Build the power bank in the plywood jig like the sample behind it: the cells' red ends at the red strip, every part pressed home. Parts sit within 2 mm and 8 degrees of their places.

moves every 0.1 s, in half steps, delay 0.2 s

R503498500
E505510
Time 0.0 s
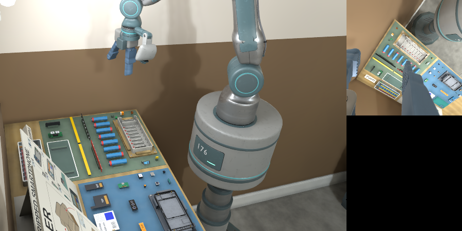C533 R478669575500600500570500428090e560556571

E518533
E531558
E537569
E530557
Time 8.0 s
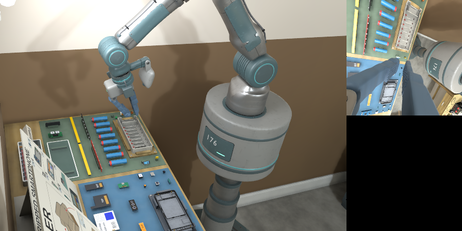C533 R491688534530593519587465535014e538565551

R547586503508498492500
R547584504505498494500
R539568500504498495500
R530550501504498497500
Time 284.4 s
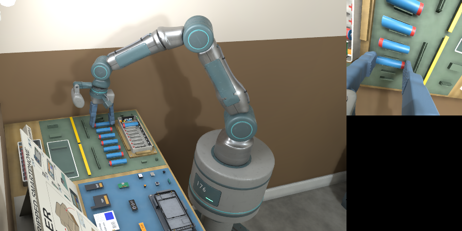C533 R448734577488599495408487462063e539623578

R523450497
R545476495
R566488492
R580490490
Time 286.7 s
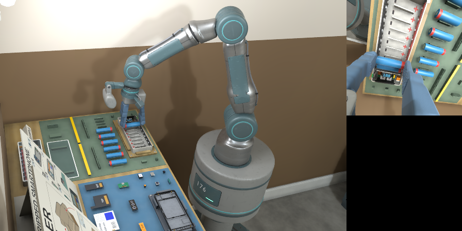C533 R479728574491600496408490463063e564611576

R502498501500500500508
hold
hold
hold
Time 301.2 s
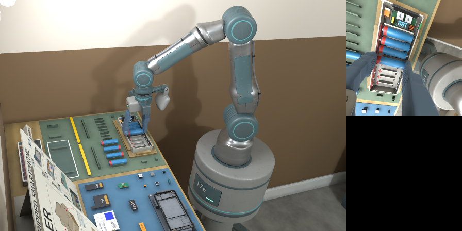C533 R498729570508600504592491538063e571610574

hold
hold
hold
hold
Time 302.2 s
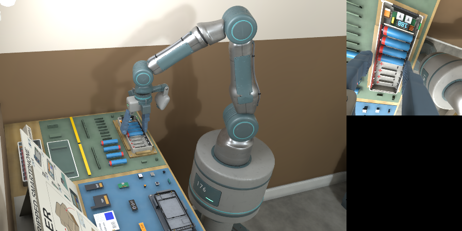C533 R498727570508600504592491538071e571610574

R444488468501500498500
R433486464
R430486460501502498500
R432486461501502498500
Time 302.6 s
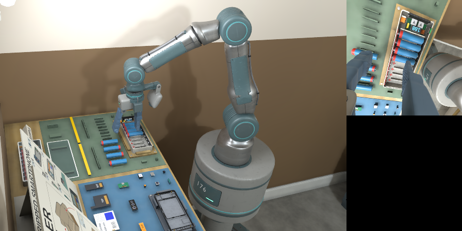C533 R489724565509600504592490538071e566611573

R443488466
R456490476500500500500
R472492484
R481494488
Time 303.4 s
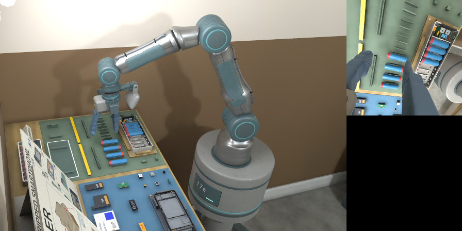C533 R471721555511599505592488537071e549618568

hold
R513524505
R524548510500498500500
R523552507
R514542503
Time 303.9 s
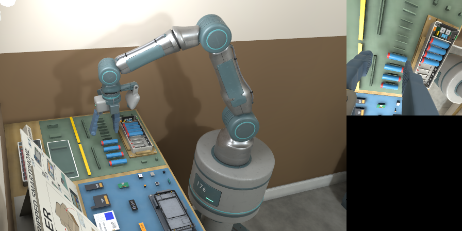C533 R473725555511599505592488537071e549618568

R506528500500500500500
R504514502
R502504501
hold
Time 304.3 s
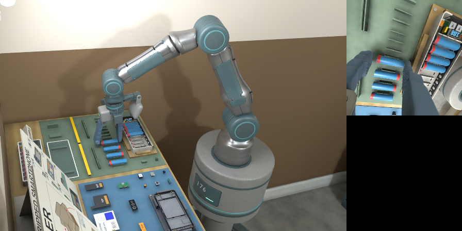C533 R475733556511599505592488538071e547619568

hold
R503496499500500500489
hold
hold
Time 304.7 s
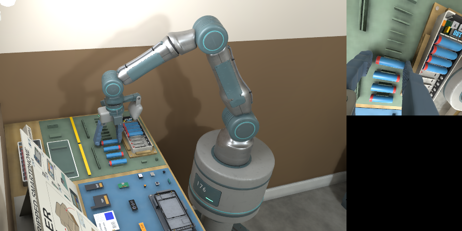C533 R475734556511599505592488538071e547619568

hold
hold
R504498502500500500495
hold
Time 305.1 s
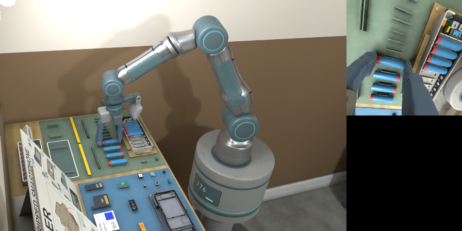C533 R475734556511599505592488538063e547619568

hold
R503498499
hold
R503494499
R503488499
R502462501
R506442502
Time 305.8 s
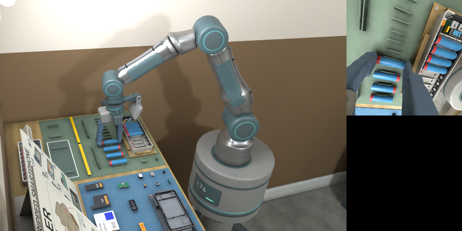C533 R475733556511599505592488538063e547619568

R519450506
R537476511
R553490518
R567492521
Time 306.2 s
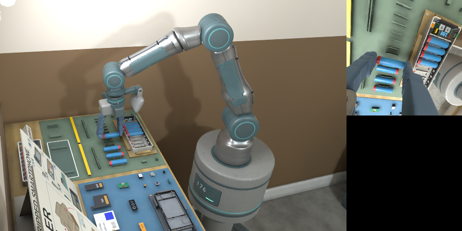C533 R476725557511599505592488538063e552616569

R571494523
R569498522
R557500519
R543502516
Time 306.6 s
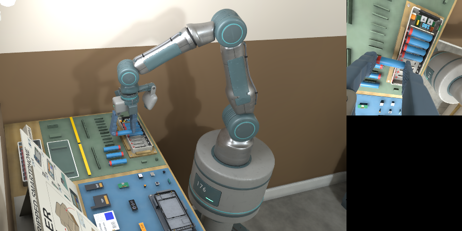C533 R491724562511599505592488538063e566611572

R532502511
R524500505
R512498503
hold
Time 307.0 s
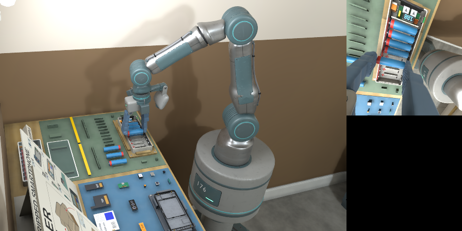C533 R499725565511599505592488538063e571610573

hold
hold
hold
hold
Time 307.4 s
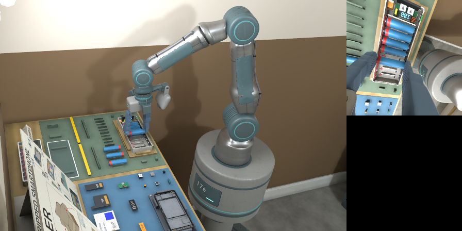C533 R500725565511599505592488538063e572609573

hold
R504508500498500504500
R506518500497500507500
R506518500
R504512500
R500506500
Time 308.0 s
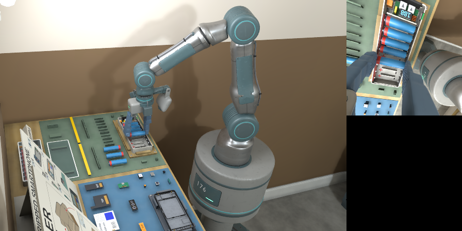C533 R500728565508600503592491538063e572609573

R502502501500500500510
R502498501500500500508
hold
hold
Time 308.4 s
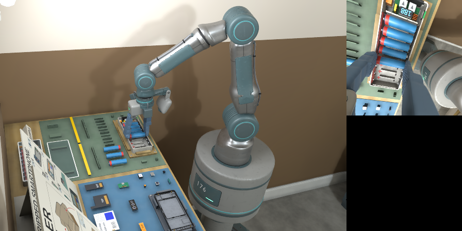C533 R500729565508600503592491538063e572609573

hold
hold
R504484500
R501474498
R486476488
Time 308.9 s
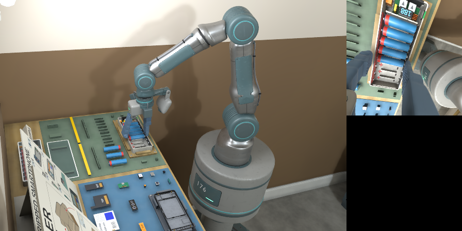C533 R500729565508600503592491538071e571609573

R466486473
R448488459501500498500
R438486451
R435486447501500498500
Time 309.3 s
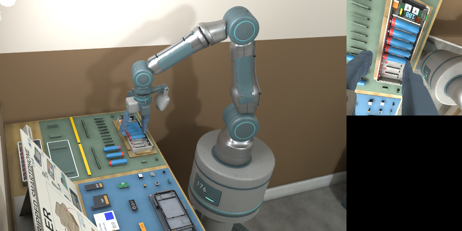C533 R496725562508600503592491538071e570610572

R436486450
R446488458501500498500
R461490469
R475494477
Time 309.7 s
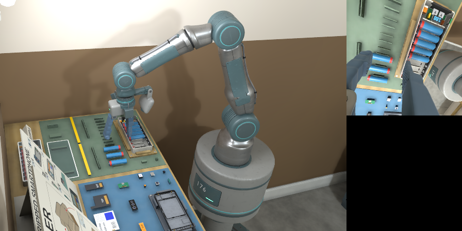C533 R482723551510599505592489538071e558614568

R483494484
hold
hold
hold
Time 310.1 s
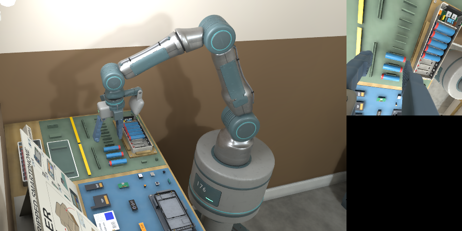C533 R475721546511599505592488538071e552617565

hold
hold
R514522503
R525546508
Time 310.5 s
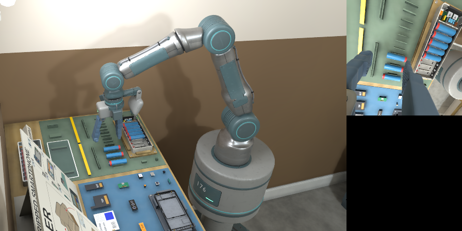C533 R475721546511599505592488538071e551617565

R523552507
R513542505
R507528503
R504514500
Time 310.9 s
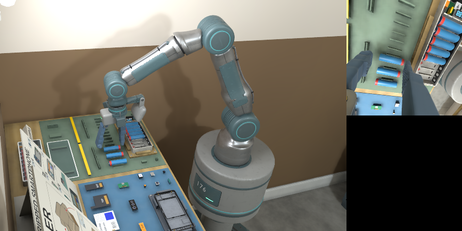C533 R478730547511599505592488538071e551617565

R503504499
hold
hold
R502496501498500499489
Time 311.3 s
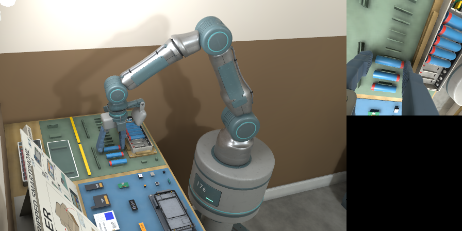C533 R479734547511599505592488538071e549618564

hold
hold
hold
R504498500
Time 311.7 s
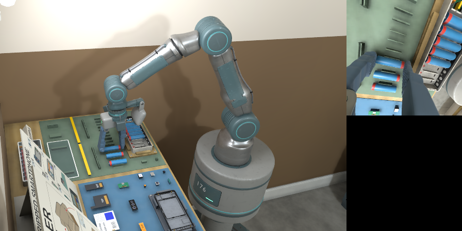C533 R479734547511599504592488538064e549618565

R504498500502500501496
hold
R503498499500500500500
hold
R502498501
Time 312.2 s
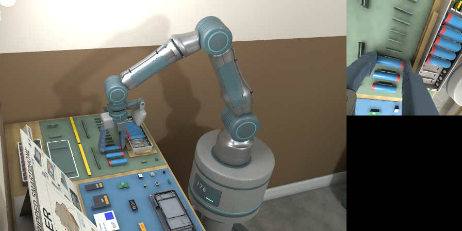C533 R479734547511599505592488538063e549618564

R502496501
R502488501
R502462501
R504440500500504500500
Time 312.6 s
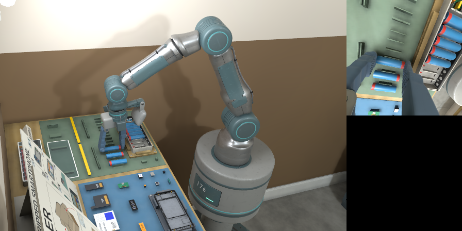C533 R479734547511599504592488538063e550618565

R506452500500522500500
R507480503500544500500
R509496505500566500500
R511496505500582500500
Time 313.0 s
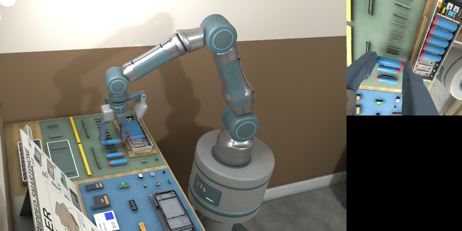C533 R479725547511599503595488527063e553616566

R512494503500588500500
R512494503498588500500
R512494505498588500500
R511496506500588500500
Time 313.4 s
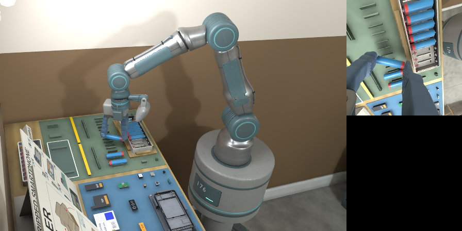C533 R481724548511599496594488468063e556615568

R510496505500588500500
R510496505500588500500
R511496506500588500500
R510496507500588500500
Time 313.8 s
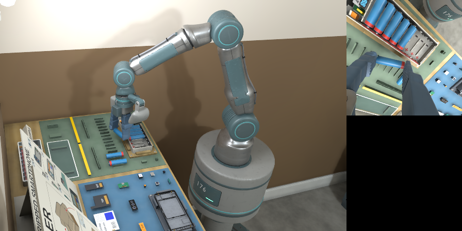C533 R482724549507599490561488422063e560613570

R508498507500590500500
R509498508500590500500
R510498506500588502500
R512498508500588502500
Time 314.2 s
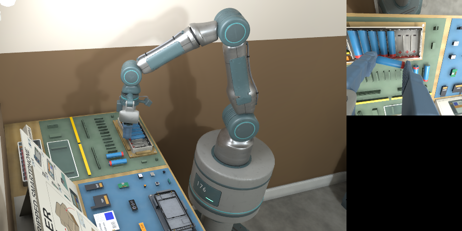C533 R484724551500599488499488401063e565611571

R512498509500590500500
R509498509500586500500
R508500507500572500500
R507498504500556500500
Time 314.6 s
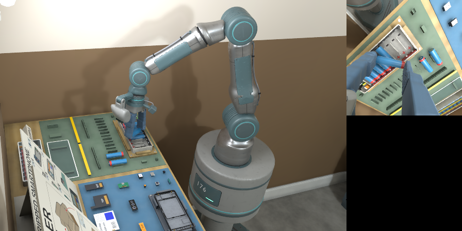C533 R486724552492599490438487423063e571610572

R505498503500540500500
R505498503500526500500
R504498502500512500500
R504496502500504500500
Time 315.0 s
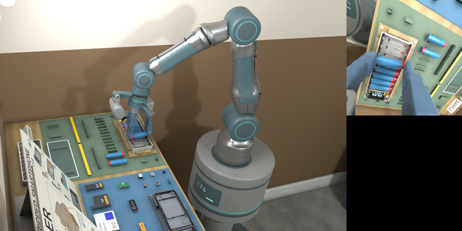C533 R487724553489599494411487457063e573609572

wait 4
R503498499
hold
hold
hold
R502510501502502496500
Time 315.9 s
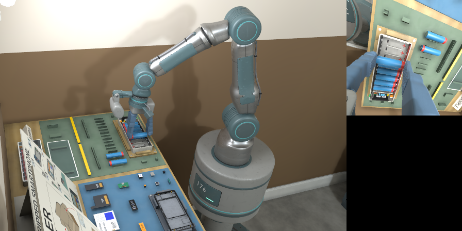C533 R487725554489599495408487462063e573609572

R502520501502502494500
R502520501
R504512500
R504506500
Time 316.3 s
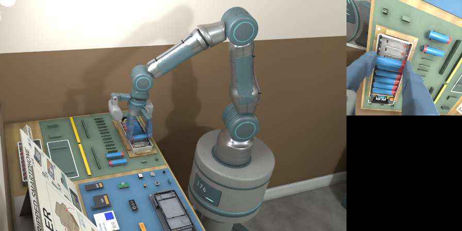C533 R487728554491600496408490463063e570610571

R503500499500500500510
R500498500500500500508
hold
hold
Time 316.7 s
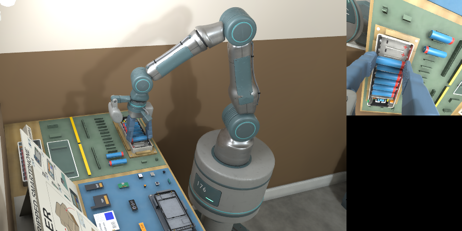C533 R487729554492600496408491463067e569610571

hold
hold
R503484499
R501474496
R490474481
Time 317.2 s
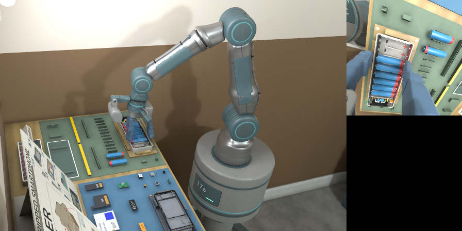C533 R487729554491600496408491463071e569610571

R476484462499500502500
R460486443
R453484434499500502500
R457486440499500504500
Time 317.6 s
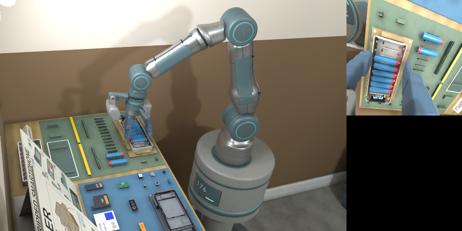C533 R483725548491599496408490463071e567611569

R467488452
R479488468
R487492478499498502500
R496494490
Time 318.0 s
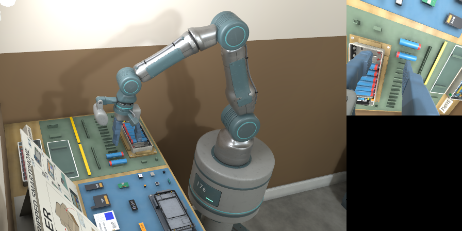C533 R474722536490599496408489463071e561613565

hold
hold
hold
hold
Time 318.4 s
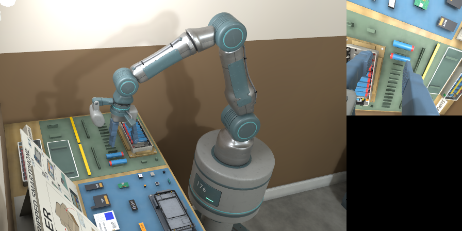C533 R473722534489599495408488462071e560613564

R484522491
R467544484
R469552485
R485542494499500502500
R496526498
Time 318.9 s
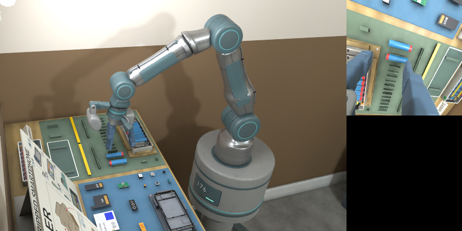C533 R469727532489599495408488462071e555616562

R502514501
hold
hold
hold
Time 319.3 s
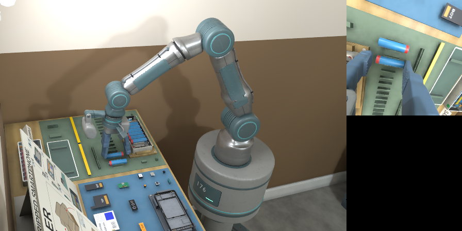C533 R467734531489599495408488462071e550618561

R503498499500500500489
hold
hold
R502496501
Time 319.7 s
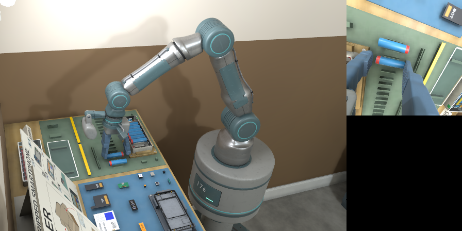C533 R467734531489599495408488462065e550618561

hold
R502496501500500500495
hold
hold
R503494499
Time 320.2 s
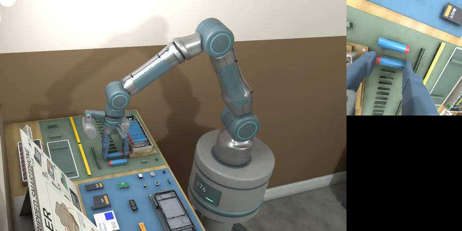C533 R467734531489599495408488462063e550618561

R503488499
R502462501
R506442502500496500500
R513452505500478500500
R520478509500456500500
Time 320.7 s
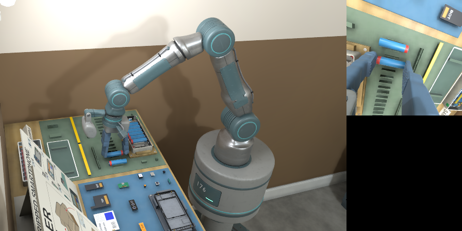C533 R467731531489599495408488462063e551617561

R529492514500434500500
R535492520500418500500
R540490523500412500500
R540492521500412500500
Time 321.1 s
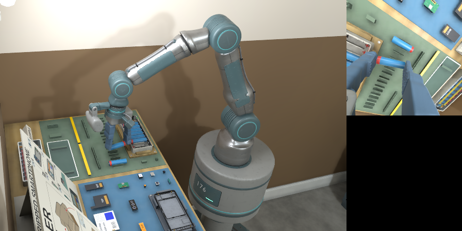C533 R471724534491599491429487430063e558614565

R540494520500412500500
R540494520502410499500
R540494524502410500500
R539496524500410498500
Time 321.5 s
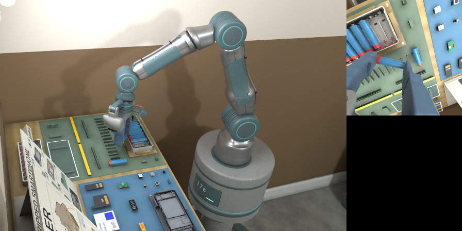C533 R478723538497599487479487403063e561613567

R541498523500412498500
R539496522500412500500
R540498524502410501500
R540500523502410501500
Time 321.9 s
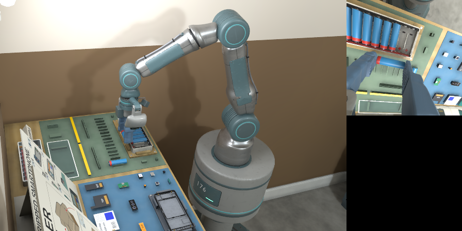C533 R488723544506599489551487415063e565611569

R539500523500412500500
R539500524502412499500
R538502524502410499500
R536504525502414499500
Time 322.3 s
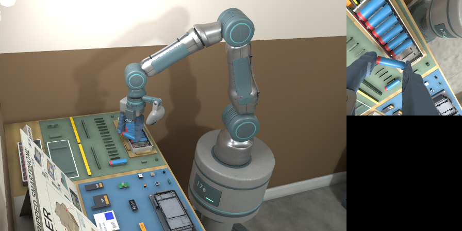C533 R495723548511599494590488457063e568611570

R530502521500428500500
R525502515500444500500
R517500509500460500500
R511498505500474500500
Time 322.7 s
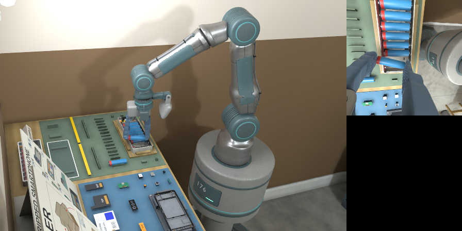C533 R502724553512599501598488517063e572609571

R507498504
hold
hold
hold
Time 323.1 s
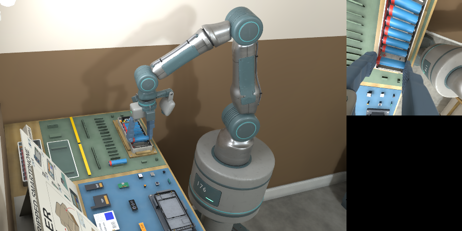C533 R504725555512599504592488537063e574609571

R503498499499498502500
hold
hold
hold
R502508501501500503500
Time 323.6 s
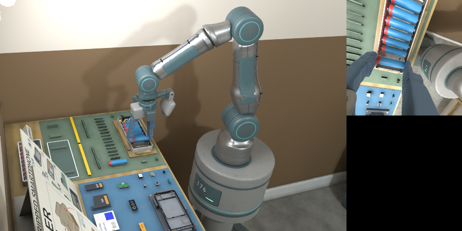C533 R504725555511599504592488538063e575609571

R503518503500500506500
R504520502
R504512502
R502506501
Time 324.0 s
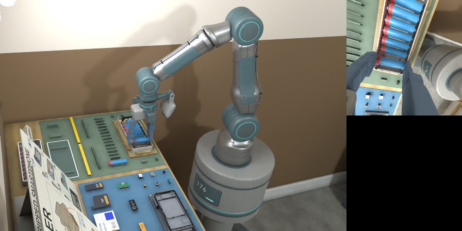C533 R504727555509599504592490538063e574609571

R502500501500500500510
R502498501500500500508
hold
hold
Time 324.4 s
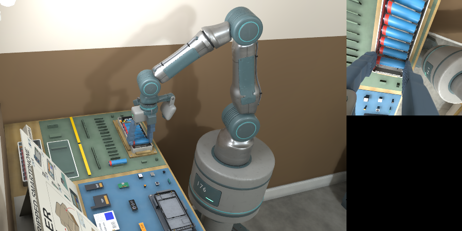C533 R504729555508600504592491538063e574609571

hold
hold
R503484499
R502472496
